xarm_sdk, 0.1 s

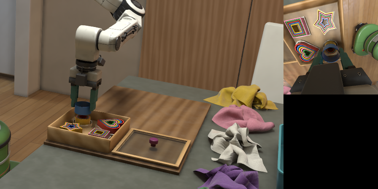R 642 -194 94, 0 0 -100, -99 -16 0, 55. Base. Camera 1384 -1466 643, -37 87 -32, 90 42 11
arm.set_servo_cartesian([641.6, -193.5, 94.3, 179.8, -0.1, -81.0])
arm.set_gripper_position(499)
base.move(0.0, 0.0, 0.0)

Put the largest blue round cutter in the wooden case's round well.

arm.set_servo_cartesian([641.7, -193.6, 92.2, 179.8, -0.1, -81.1])
arm.set_gripper_position(469)
